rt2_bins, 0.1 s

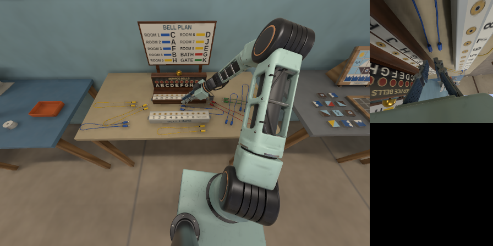R 572 219 73, 8 68 -73, -99 0 -11, 19. Base. Camera -10 143 687, 54 7 -84, 13 -99 0

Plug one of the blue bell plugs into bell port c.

0 128 128 121 128 128 128 221 128 128 128
